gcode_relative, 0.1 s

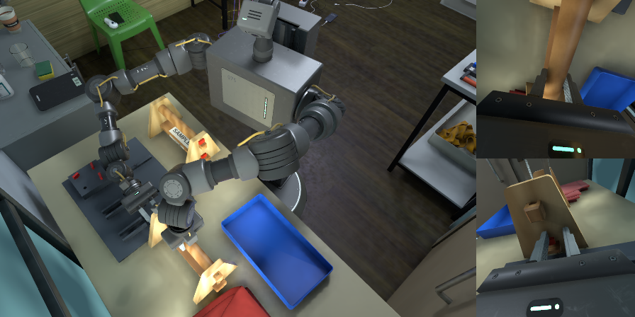R 604 -13 869, 18 96 -20, 98 -18 -1, 29. L 613 132 920, 0 0 -100, -98 18 0, 32. Base. Camera 810 467 1880, -45 -34 -83, -60 80 0

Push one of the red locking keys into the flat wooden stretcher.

T1 G91 G1 X-1.1 Y-9.6 Z5.5 A-1.9 B0.3 C-0.6 S37.5
T2 G91 G1 X0.0 Y0.0 Z0.0 A0.0 B0.0 C0.0 S22.9
